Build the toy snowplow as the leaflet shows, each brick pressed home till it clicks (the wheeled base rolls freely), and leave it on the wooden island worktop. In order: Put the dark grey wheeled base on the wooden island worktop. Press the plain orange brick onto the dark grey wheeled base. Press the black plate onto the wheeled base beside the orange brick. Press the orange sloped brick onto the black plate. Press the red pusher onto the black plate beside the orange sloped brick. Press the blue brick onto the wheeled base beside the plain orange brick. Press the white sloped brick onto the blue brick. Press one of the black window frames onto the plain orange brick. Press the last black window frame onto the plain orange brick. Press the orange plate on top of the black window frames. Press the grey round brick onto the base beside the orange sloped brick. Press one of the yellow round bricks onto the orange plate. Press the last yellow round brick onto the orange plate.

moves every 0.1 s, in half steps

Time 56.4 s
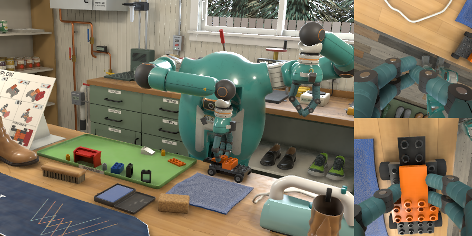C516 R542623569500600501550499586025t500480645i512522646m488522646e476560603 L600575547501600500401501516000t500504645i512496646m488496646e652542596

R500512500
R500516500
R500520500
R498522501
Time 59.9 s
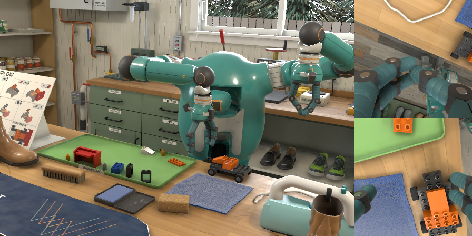C516 R523612571500600500570500572094t500444646i512556647m488555647e460554609 L600575547501600500401501516000t500504645i512496646m488496646e652542596

R402500510500546500500
R395500509500542500500
R393500510501540502500e430490554
R395500509501540502500e435490555
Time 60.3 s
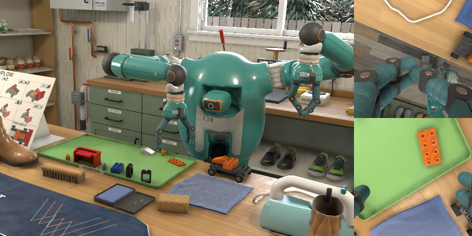C516 R499612573500600500589500546105t500438646i512561647m488561646e444553620 L600575547501600500401501516000t500504645i512496646m488496646e652542596

R398500510500540500500e442494555
R396500511500540500500e446494560
R393498510501540502500e453492560
R395500509501540502500e460494556
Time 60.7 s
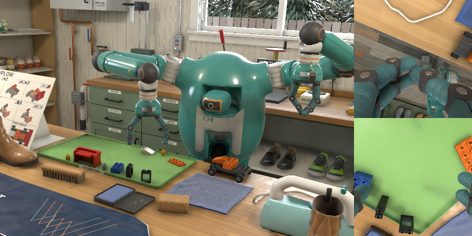C516 R476612576500600500599500516106t500438646i512561647m488561646e431552634 L600575547501600500401501516000t500504645i512496646m488496646e652542596

R397502508501540502500e463496554
R395500509500540500500e468496554
R397498508500540500500e473496550
R399498509500542500500e478494544
